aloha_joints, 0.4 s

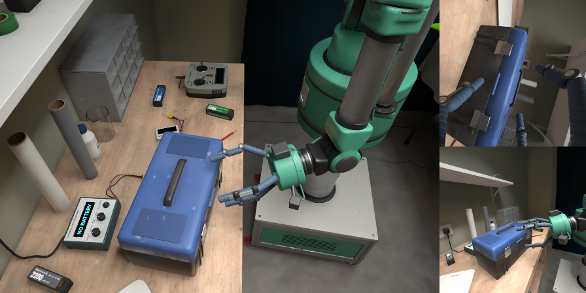R joints -80 24 35 116 59 -74 31, 374 560 159, 90 36 -23, -18 81 56, 127. Torso joints 163. Camera 285 994 798, 13 -66 -74, -98 -19 0
[-1.402, 0.414, 0.619, 2.024, 1.037, -1.293, 0.540, 1.00, 0.163]

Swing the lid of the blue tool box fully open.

[-1.398, 0.431, 0.626, 2.009, 1.029, -1.307, 0.549, 1.00, 0.163]
